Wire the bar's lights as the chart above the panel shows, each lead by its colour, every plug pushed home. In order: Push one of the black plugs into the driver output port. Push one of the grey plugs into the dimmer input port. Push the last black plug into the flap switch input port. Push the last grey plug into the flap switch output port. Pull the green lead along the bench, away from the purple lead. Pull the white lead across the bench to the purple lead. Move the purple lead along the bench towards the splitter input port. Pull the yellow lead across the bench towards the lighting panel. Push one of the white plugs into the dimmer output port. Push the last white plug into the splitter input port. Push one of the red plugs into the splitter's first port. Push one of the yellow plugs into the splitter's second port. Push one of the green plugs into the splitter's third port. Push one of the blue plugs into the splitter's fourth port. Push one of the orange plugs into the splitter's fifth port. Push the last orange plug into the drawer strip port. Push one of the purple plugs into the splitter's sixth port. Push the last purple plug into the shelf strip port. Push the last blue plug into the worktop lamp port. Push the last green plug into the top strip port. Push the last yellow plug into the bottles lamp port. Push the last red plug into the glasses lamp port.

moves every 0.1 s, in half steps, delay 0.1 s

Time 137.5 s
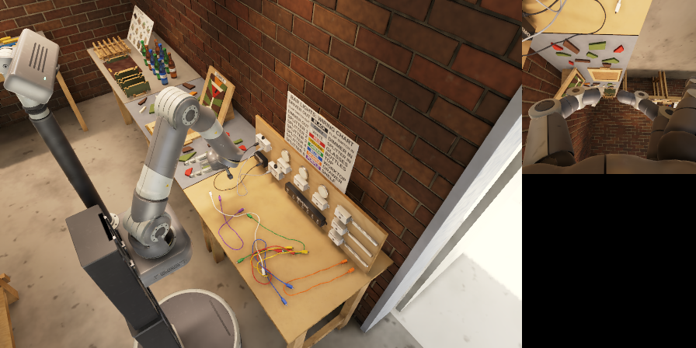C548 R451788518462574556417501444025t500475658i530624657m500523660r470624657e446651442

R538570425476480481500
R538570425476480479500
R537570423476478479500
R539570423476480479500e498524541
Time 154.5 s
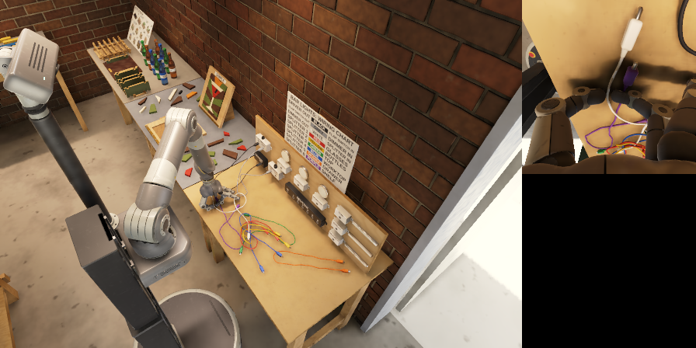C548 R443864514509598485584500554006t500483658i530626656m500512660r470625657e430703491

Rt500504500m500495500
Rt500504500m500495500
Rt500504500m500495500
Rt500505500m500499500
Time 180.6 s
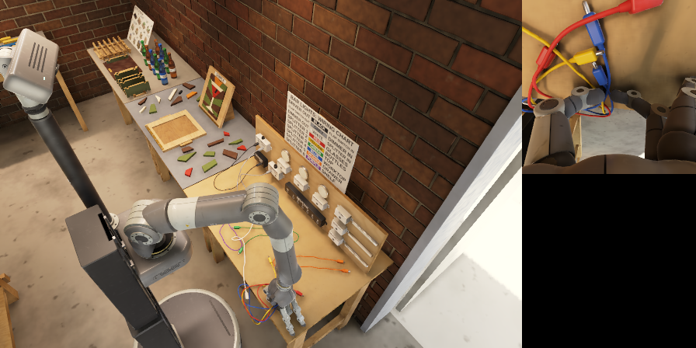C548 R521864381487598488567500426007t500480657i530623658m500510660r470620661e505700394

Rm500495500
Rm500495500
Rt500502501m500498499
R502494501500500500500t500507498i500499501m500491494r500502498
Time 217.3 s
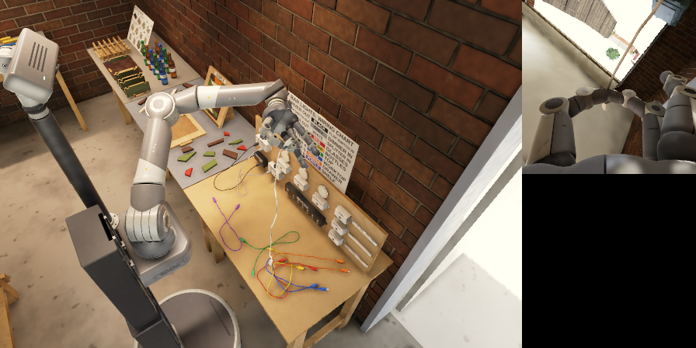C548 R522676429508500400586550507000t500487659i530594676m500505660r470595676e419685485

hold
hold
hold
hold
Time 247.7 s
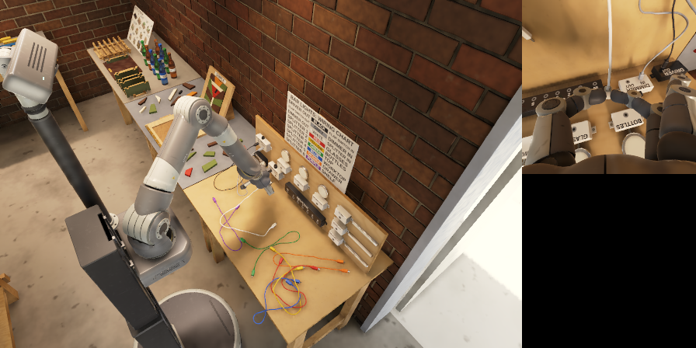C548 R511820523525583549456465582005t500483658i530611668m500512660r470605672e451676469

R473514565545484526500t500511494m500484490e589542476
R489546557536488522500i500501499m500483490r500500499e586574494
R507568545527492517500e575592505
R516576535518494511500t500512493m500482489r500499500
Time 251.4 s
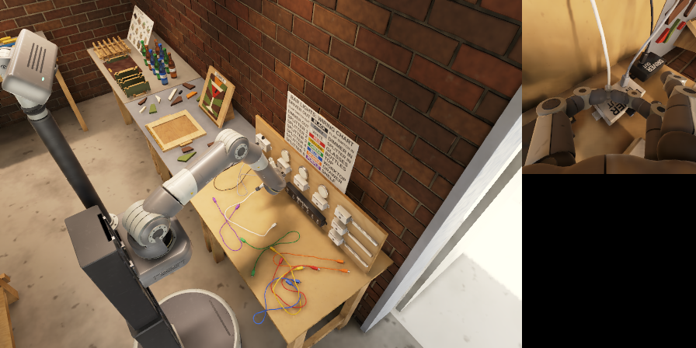C548 R521843547500567574456433560005t500484658i530595676m500512660r470594676e479711468

hold
hold
R505500505t500513492m500480487
R501500502t500504498m500492497
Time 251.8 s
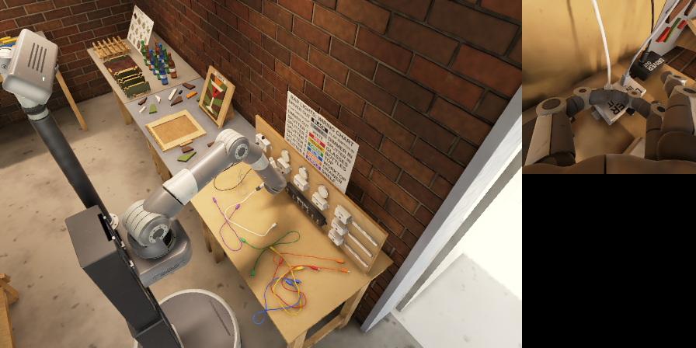C548 R521842547501567574456433560005t500484658i530595676m500512660r470594676e479711468

R499500502t500499500m500501500
R500498500t500498500m500502500
R493488488t500496500m500504500
R482476473t500493500i500507497m500508500r500507497
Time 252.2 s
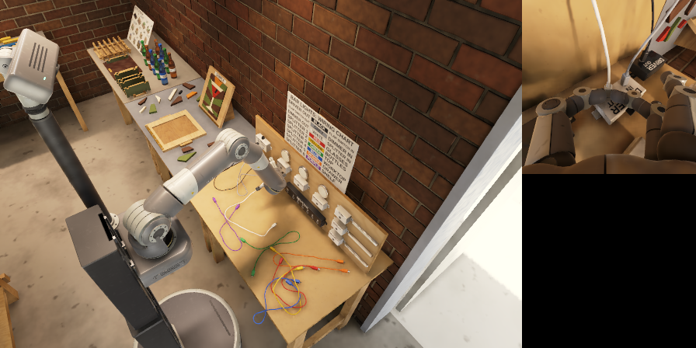C548 R521842547501567574456433560007t500483658i530595676m500513660r470594676e479709467

R478468457498500499500t500493500i500517491m500509500r500518490
R480468443495498497500i500517490r500520489e484444492
R488478420486498490500i500516489r500518488
R494490403477498484500i500514489r500513490
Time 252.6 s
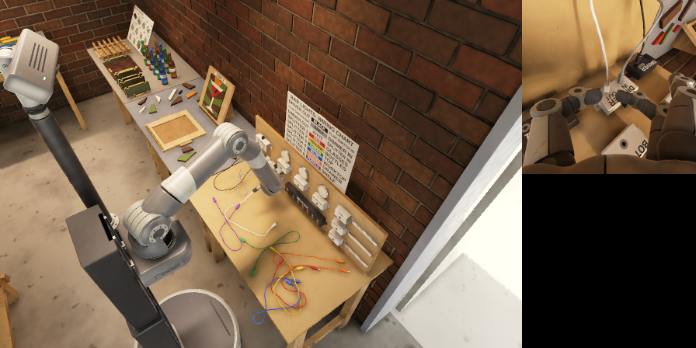C548 R517836536502569572454436562023t500476658i530611668m500522660r470613666e475698465

R501500393472500480500i500511492r500509493
R504508389469500477500i500507495
R506512390467500477500i500503498r500502498e450474524
R503514391469500477500i500501499r500501499e448486532
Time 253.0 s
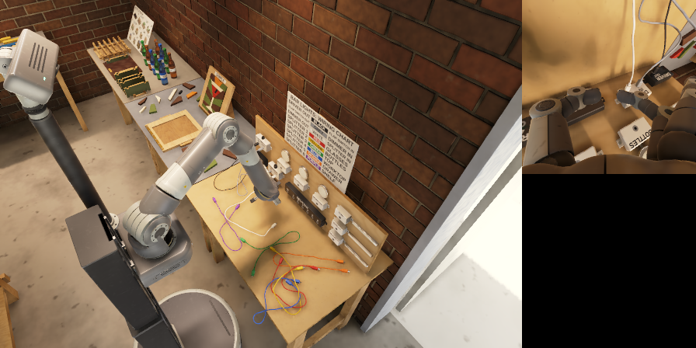C548 R517836513514581557446458573024t500475658i530624658m500523661r470623659e467689468

R502522395471500478500r500503497
R502530403473500478500
R501546418477500484500i500502498
R501554434485500488500
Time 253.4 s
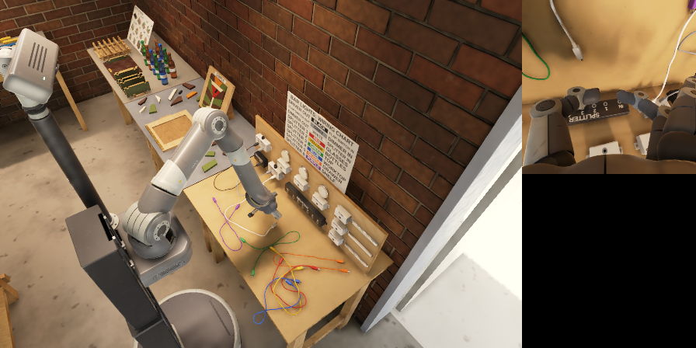C548 R518842490527588540440482578025t500475658i530623659m500523661r470622659e459693475

R501552455490500491500
R503540472493500496500
R499522487
R499508496
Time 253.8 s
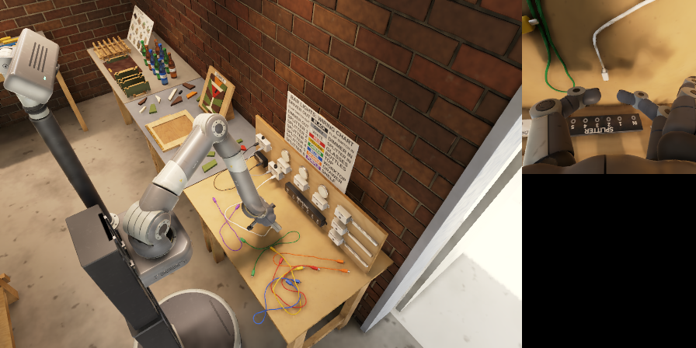C548 R518852481530589534439490579025t500475658i530623659m500523661r470622659e459701479

hold
hold
R502506501500492500500
R504514501500486500500
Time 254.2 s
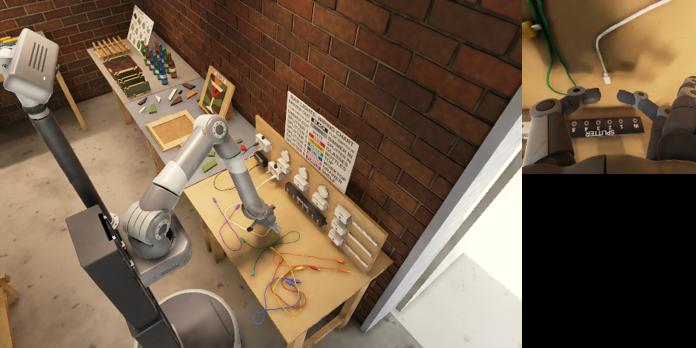C548 R518852481530589534439490579025t500475658i530623659m500523661r470622659e460702479

R506520502500482500500
R506522502500480500500
R504524501500482500500e512532503
R502528501500488500500e509534504
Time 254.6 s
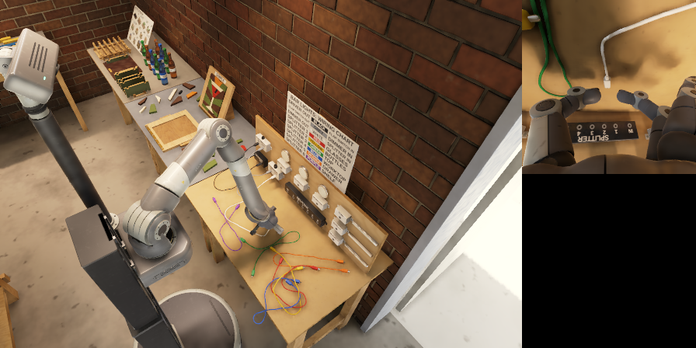C548 R519857482525589538429491569025t500475658i530623659m500523661r470622659e463708479

R502528501500494500500
R502524499
R501514498
hold
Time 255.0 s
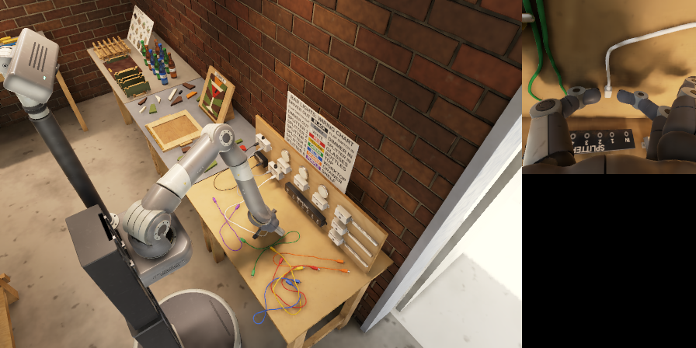C548 R519862482523589539426491566025t500475658i530623659m500523661r470622659e465713479

hold
Rt500505500i500502498m500495500r500503498
hold
Rt500505500m500494500
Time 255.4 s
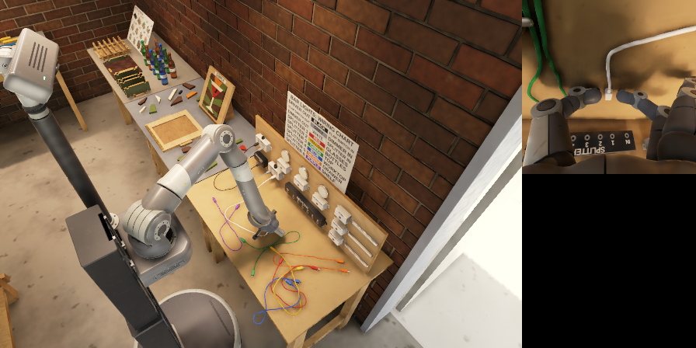C548 R519863482524589539426491566018t500478658i530622659m500520661r470623658e465713479

Rt500504500m500494500
Rm500494500
Rt500503499m500494499
Rt500500499m500499499
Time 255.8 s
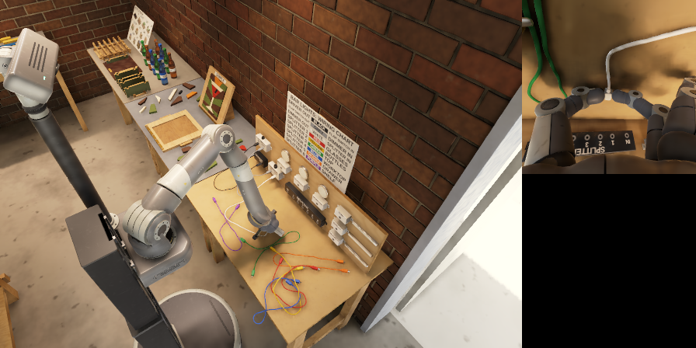C548 R519863482524589539426491566010t500481659i530622659m500514661r470625657e465713479

Rt500505496i500500499m500490494r500497503
Rt500511493i500497502m500482488r500493506
Rt500515490i500494505m500476484r500493506
Ri500494505r500492506
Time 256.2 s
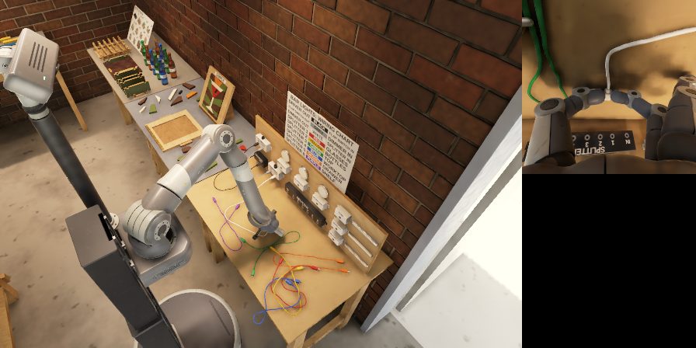C548 R519863482524589539426491566006t500482657i530615665m500512659r470619662e465713479

Rt500515492i500495503m500476485r500492506
Ri500495503r500492506
Ri500495503r500492505
Ri500492505m500476484r500492505
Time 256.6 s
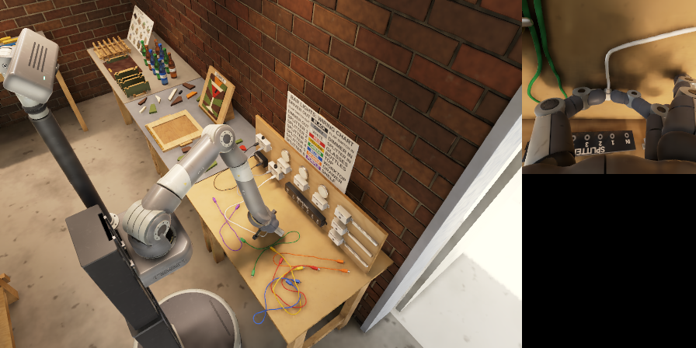C548 R519862482523589539426490566006t500483657i530612667m500512660r470610669e465713479

R500498500i500492505r500492505
R500482500i500492505r500492505
R502462501i500492505
R501448502500500500500i500493504
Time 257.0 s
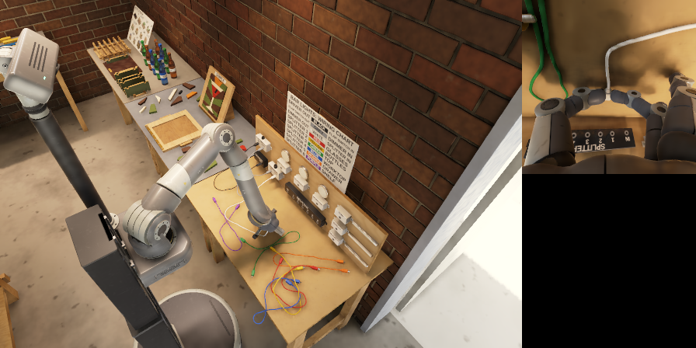C548 R519858482523589539426490566006t500483657i530604672m500512660r470600674e464709479

R502438509503502503500
R504426524508504508500e499430473
R509422546516508517500e511428459
R509442570526514525500i500498501
